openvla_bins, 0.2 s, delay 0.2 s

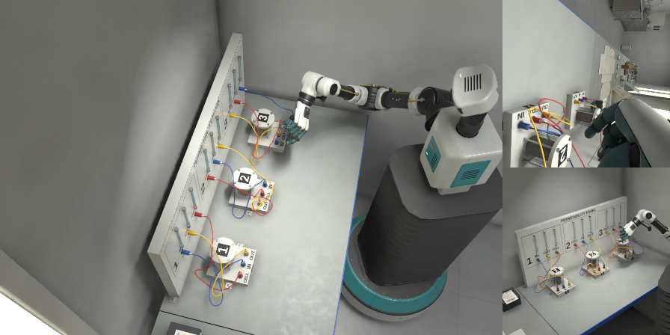R 135 -129 1869, -71 51 48, 30 84 -45, 39, tips 15 10 124, 15 84 125, 6 43 74, -10 40 66, -21 39 59. Base. Camera 1762, -1 -53 -85

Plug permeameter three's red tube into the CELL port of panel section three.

162 149 129 131 127 103 103 128 128 128 128 128 128 128 128 128 128 128 128 128 128 128 128 128 128
